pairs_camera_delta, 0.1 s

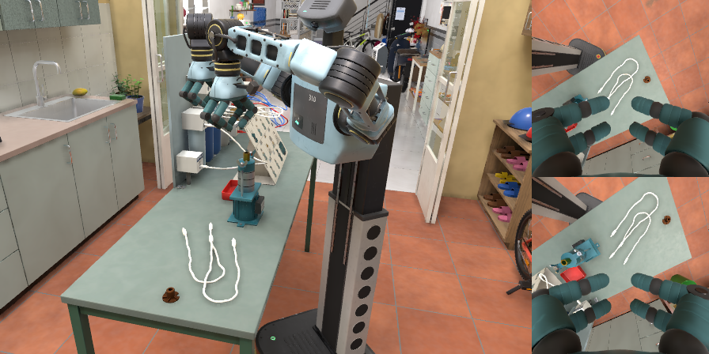R -173 -196 1147, 0 93 37, -67 28 -69, 23, tips 19 -20 109, 19 19 109, -19 20 109, -19 -19 109. L -85 -109 966, 1 93 37, -68 27 -68, 23, tips 19 19 109, 19 -19 109, -19 -19 109, -19 19 109. Base. Camera 722, 3 -92 -40

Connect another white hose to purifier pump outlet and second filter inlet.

R: position x=-1 y=+69 z=+27 rotation rx=-0.6 ry=+7.9 rz=+3.1 grip=+1 thumb thumb_x=+0 thumb_y=+0 thumb_z=+0 index index_x=+0 index_y=+0 index_z=+0 middle middle_x=+0 middle_y=+0 middle_z=+0 ring ring_x=+0 ring_y=+0 ring_z=+0 | L: position x=+0 y=+74 z=+30 rotation rx=-0.2 ry=+8.7 rz=+3.7 grip=+1 thumb thumb_x=+0 thumb_y=+1 thumb_z=+1 index index_x=+0 index_y=+0 index_z=+0 middle middle_x=+0 middle_y=+0 middle_z=+0 ring ring_x=+0 ring_y=+0 ring_z=+0 | base forward=+0 left=+0 turn_left=+0.0
